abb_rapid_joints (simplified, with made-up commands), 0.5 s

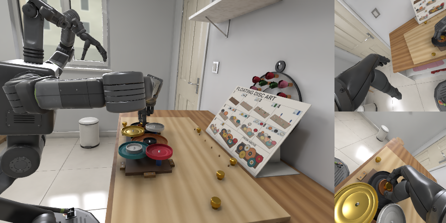R joints 110 48 -102 107 114 -52 -28, 453 -106 76, 0 0 -100, 18 98 0, 29, tips 15 25 125, 24 69 125, 6 69 125, -10 41 66, -21 39 59. L joints 149 65 -74 124 -66 110 -115, 281 249 348, 0 0 -100, -100 0 0, 96, tips 15 12 123, 21 -106 124, 4 -106 125, -13 -107 122, -28 -104 102. Torso joints 218. Base. Camera 158 -883 372, 46 84 -27, 89 -46 7
T_ROB_R: MoveAbsJ [109.8,48.3,-101.7,107.2,114.5,-52.2,-28.4], v10, fine, tool0;
T_ROB_R: g_MoveTo 29.4;
T_ROB_R: Set_thumb [14.9,24.6,124.8];
T_ROB_R: Set_index [24.2,68.9,125.1];
T_ROB_R: Set_middle [6.3,69.2,125.3];
T_ROB_R: Set_ring [-10.2,40.6,66.2];
T_ROB_R: Set_little [-21.2,39.5,59.2];
T_ROB_L: MoveAbsJ [149.2,64.6,-73.9,124.2,-66.3,110.2,-115.0], v10, fine, tool0;
T_ROB_L: g_MoveTo 96.0;
T_ROB_L: Set_thumb [15.1,12.0,123.1];
T_ROB_L: Set_index [21.1,-105.7,124.2];
T_ROB_L: Set_middle [4.0,-106.2,125.3];
T_ROB_L: Set_ring [-12.5,-106.9,121.5];
T_ROB_L: Set_little [-28.1,-104.4,102.2];
Set_torso [217.9];
Set_base [0.0,0.0,0.0];

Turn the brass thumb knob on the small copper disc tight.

T_ROB_R: MoveAbsJ [100.1,31.8,-90.6,81.6,129.7,-91.2,-88.6], v300, fine, tool0;
T_ROB_R: g_MoveTo 29.1;
T_ROB_R: Set_thumb [15.0,24.4,124.8];
T_ROB_R: Set_index [24.2,68.5,125.1];
T_ROB_R: Set_ring [-10.2,40.6,65.8];
T_ROB_R: Set_little [-20.9,39.5,59.2];
T_ROB_L: MoveAbsJ [149.0,64.8,-74.0,124.5,-66.4,110.0,-115.0], v10, fine, tool0;
Set_torso [218.9];
